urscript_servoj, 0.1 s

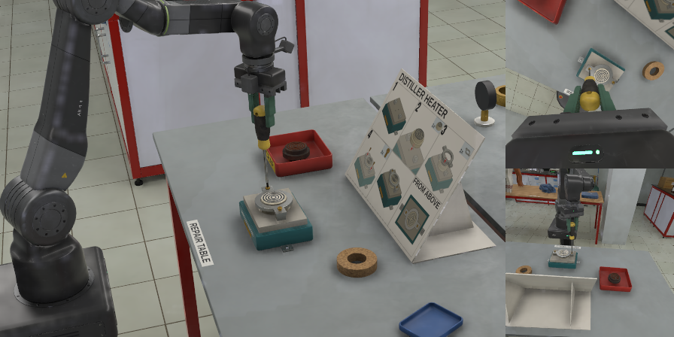R joints -22 31 71 -1 78 168, 565 132 249, 0 -1 -100, 56 -83 1, 31. Torso joints 421. Base. Camera 161 -1527 1007, 19 87 -46, 96 -25 -7
servoj([-0.3832, 0.5349, 1.2479, -0.0090, 1.3630, 2.9363])
rq_move(183)
set_torso([0.421])
set_base([0.000, 0.000, 0.0000])

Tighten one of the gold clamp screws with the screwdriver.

servoj([-0.3821, 0.5336, 1.2489, -0.0064, 1.3622, 2.9386])
rq_move(255)
set_base([0.000, 0.000, -0.0001])
